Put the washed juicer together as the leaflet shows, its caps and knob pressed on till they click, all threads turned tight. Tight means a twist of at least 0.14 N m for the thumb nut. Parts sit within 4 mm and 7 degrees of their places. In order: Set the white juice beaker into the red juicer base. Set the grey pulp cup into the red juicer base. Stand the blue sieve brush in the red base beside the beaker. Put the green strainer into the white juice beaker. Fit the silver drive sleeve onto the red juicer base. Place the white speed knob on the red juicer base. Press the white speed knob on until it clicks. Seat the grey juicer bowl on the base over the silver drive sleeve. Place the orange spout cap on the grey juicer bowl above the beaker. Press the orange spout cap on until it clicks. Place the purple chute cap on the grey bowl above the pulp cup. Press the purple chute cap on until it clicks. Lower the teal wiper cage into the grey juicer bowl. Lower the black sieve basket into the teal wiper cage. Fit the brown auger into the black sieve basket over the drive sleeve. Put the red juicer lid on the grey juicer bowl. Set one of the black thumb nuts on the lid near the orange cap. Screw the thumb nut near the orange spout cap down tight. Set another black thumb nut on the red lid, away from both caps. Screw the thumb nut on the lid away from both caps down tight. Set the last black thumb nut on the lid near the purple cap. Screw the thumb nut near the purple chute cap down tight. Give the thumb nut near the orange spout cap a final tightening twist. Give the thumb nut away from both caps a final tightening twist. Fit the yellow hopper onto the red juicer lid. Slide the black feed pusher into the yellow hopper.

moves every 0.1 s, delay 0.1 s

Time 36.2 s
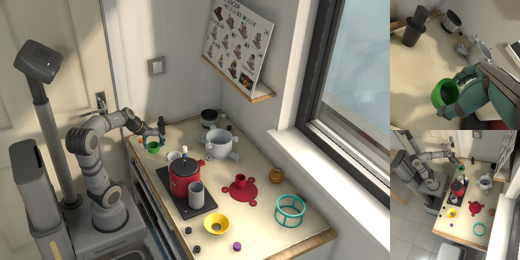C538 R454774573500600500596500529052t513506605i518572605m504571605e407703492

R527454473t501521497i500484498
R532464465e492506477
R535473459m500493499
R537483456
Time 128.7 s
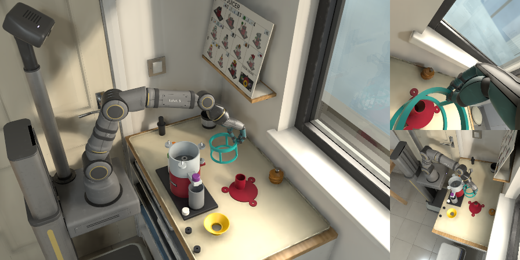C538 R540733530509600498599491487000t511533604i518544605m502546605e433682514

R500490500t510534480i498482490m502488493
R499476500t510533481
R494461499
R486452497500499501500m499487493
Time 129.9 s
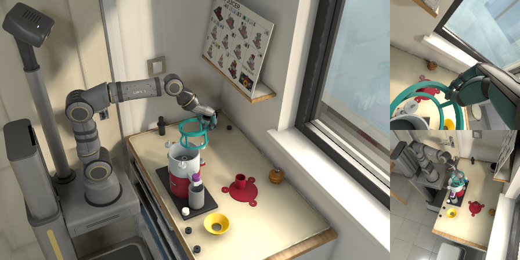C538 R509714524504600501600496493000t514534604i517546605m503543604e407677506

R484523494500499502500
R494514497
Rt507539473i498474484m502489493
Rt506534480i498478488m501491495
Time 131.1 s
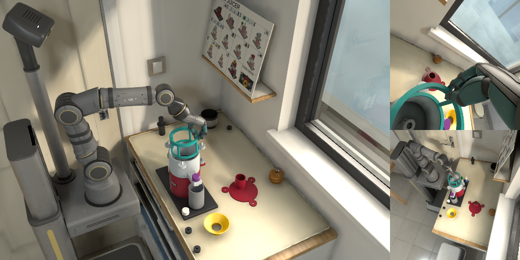C538 R503721521502600501600498494000t514533604i519546605m505545605e399678503

R501505499501500502500
R501512498502500504500
R501520498502500505500
R501524499501500503500
R501526500
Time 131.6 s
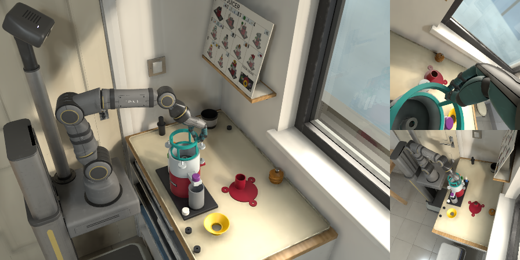C538 R503725521499600503600502494000t514533604i519546605m505545605e400678503

R500526500
R500525500
R501523500
R501515500
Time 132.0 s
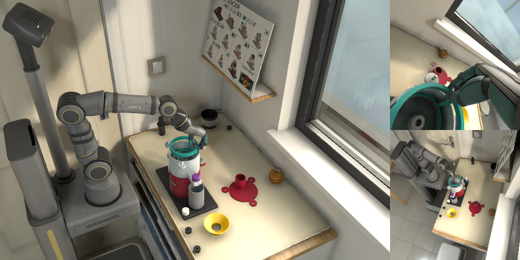C538 R502734521498600503600502494000t514533604i519546605m505545605e401678503

hold
hold
hold
R501502500t502518493i498489496m500495498
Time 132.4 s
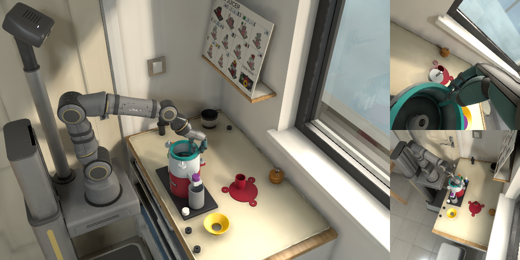C538 R503738521498600503600502494000t514533604i519546605m505545605e401678504

R501503500t500499500i500499500m500499500
Ri500501500m500501500
Rt500499500i501502500m500502500
Rt500500499i500504500m500503500
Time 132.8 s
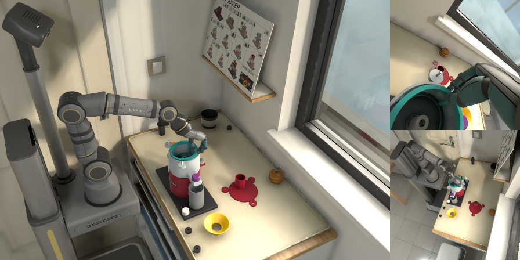C538 R503738521498600503600502494003t513529605i518546605m505545605e401678504

Rt500499499i500504500m500504500
Rt500494499i500511501m500511501
Rt500493499i500513501m499512501
R501500499t500495499i499514501m499513501
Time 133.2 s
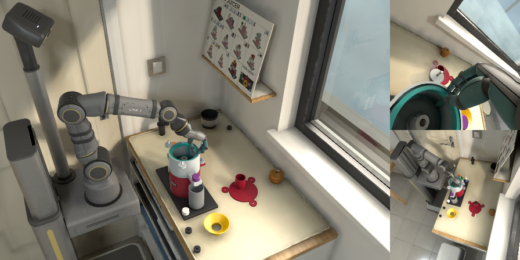C538 R502738521498600503600502494006t513528605i518547604m505547604e402678504

R501497500t500498500i499506500
Ri499498500m499500500
Ri500495500m500497500
R501499500t500501500m500496500
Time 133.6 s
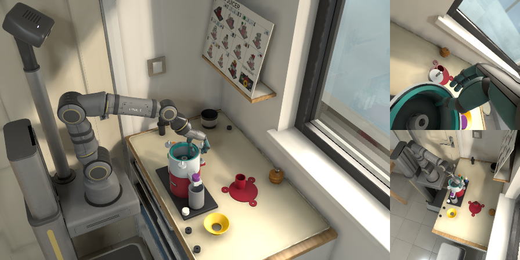C538 R502738521498600503600502494022t513523604i517558605m503558605e401678504

hold
hold
R504488511500498500500t500496500i500504500m500504500
R509478525500496499500t500490500i500510500m500510500
R517476542500493499500t500485500i500515500m500515500
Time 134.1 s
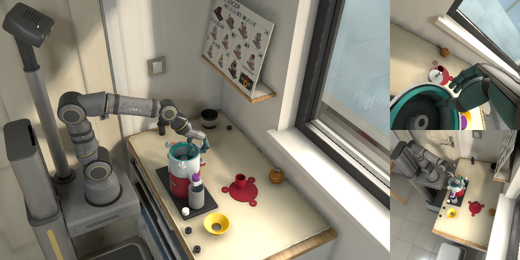C538 R503736522498600503600502495019t513523604i518555605m504556605e402678504

R523485552499491499500t500482500i500518500m500518500
R528497558499489499500t500481500i500518500m500518500
R529508560500488498500t500481500i500518500m500518501
R527516560500488498500t500484499i500514499m500515500
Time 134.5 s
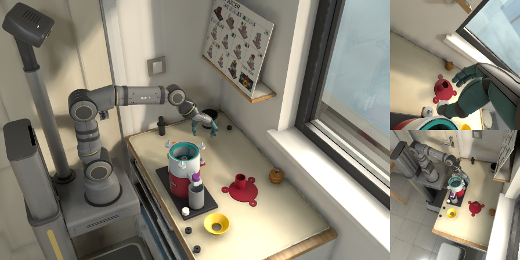C538 R510730539499600501600501505056t513505604i518575605m504574605e411677508

R524522559500489498500i500509499
R519525560500489498500
R514527560501490498500
R509528561501491499500
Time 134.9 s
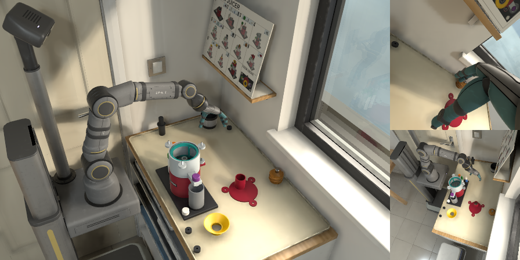C538 R518737560500600501598500519080t513490603i518588604m503589605e425679515

R506528561500492499500
R502527562500492499500
R499526563500493498500
R497525563501493498500
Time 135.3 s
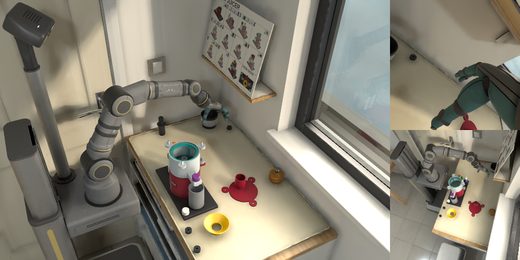C538 R521746580501600501596499528080t513490603i518589604m503589605e435685525

R496524562501494499500
R495524562501494499500
R494524562501494499500
R493526562500494499500
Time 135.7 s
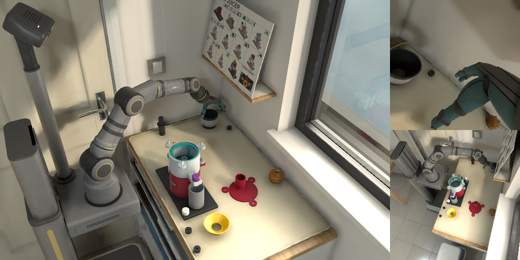C538 R520755603502600501593498536080t513490603i518589604m503589605e442694537

R494527559500494499500
R496528549501495499500
R498526536501497499500
R500518519501498499500
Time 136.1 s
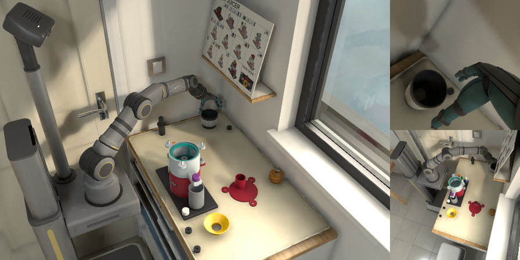C538 R517764625503600501590497543080t513490603i518589604m503589605e446709550

hold
hold
R500499499
hold
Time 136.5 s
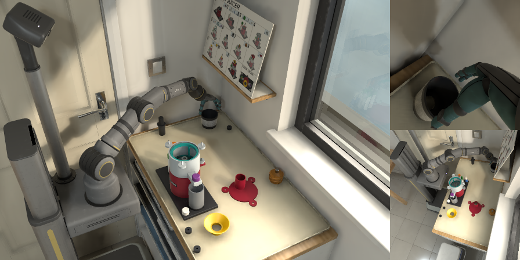C538 R517771632504600502589496545080t513490603i518589604m503589605e447715554

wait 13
Rt500498499i500502499m500501500
Rt500492496i500509495m500506497
Rt500485491i500516490m500514492
Rt499483489i500518487m500517489
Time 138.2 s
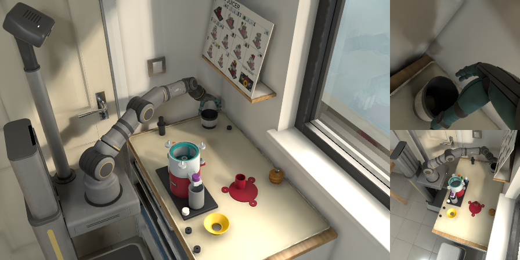C538 R517770632504600502589496545080t513486602i518593602m503592604e447715554

Rt500486490i500514490m500514490
Ri500508494m500510492
Rt500496495i500503497
hold
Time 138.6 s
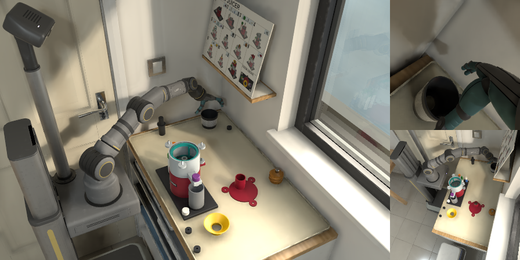C538 R517770632504600502589496545080t513470591i518610591m503609592e447715554

Rt500501500i500496503m500498502
R502505499t500507506i500491507m500492506
R503511500t500511509i500488509m500488509
R503515500t500511508i500489508m500488508
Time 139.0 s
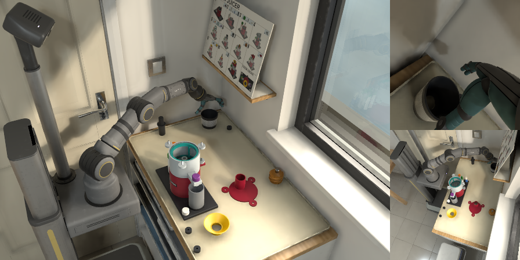C538 R517771632504600502589496545080t513470590i518607593m503608593e447715554

R502515500t500508505i500495503m500495503
R501510499i500496503m500496503
Rt500502502i500498501m500499500
Rt500504501i500489504m500494502
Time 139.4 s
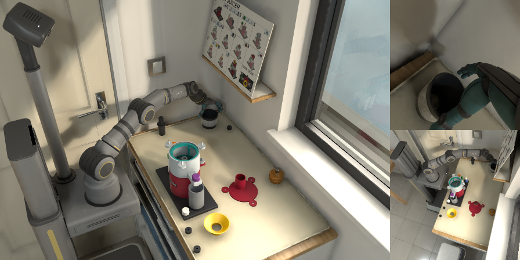C538 R517776632504600502589496545080t513482599i518597600m503598601e448717555

Rt500496497i500499500m500499500
Rt500500499m500500501
Rt500510504i500495502m500498501
Rt500498499i500503499m500501500
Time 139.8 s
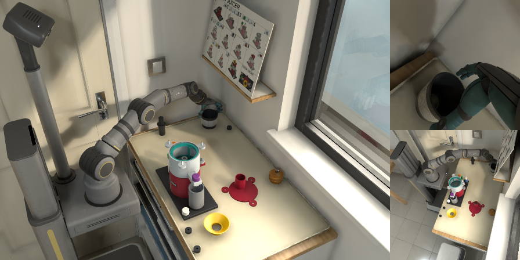C538 R517776632504600502589496545080t513481598i518593601m503595601e448717555

Rt500502501i500501500m500499500
R500499499t500511503i500493502m500495501
Rt500499500i500502499m500501500
Rt500506502i500495502m500498501
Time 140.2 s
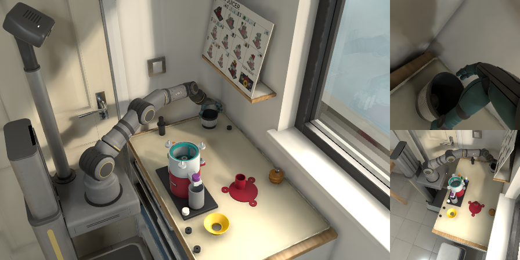C538 R517776632504600502589496545080t513489602i518590603m503593602e448717555

R500499499t500492497i500507497m500504499
hold
Rt500494498i500505498
R500500499t500503502i500497502m500496502
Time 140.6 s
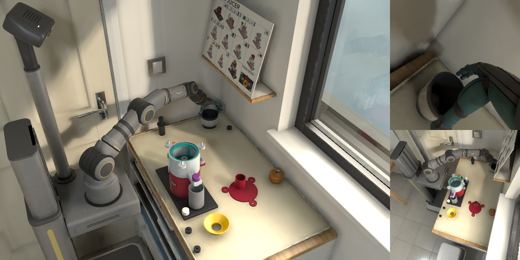C538 R517776632504600502589496545080t513484600i518594601m503595602e448717554

R500501499t500510505i500490505m500490504
R500501500t500512504i500488504m500489503
Rt500512503i500489503m500489502
Rt500504501i500499500m500489500
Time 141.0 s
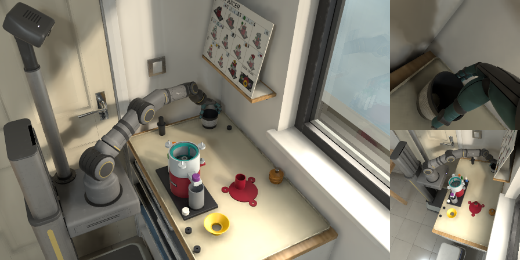C538 R517777632504600502589496545080t512491603i518587604m503586605e447717555

R500500499t500499499i500496501m500499500
Rt500507502i500491502m500498500
Rt500517504i499485503m500497501
R500494497t500522504i499485503m500494501
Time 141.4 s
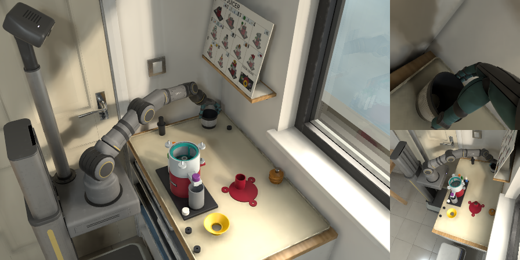C538 R517777632504600502589496545080t513490603i518584605m503584605e447717555

R499479493t500522504i499485502
R498464484500501500500
R495454470500502500500m501493500
R493452458500503500500
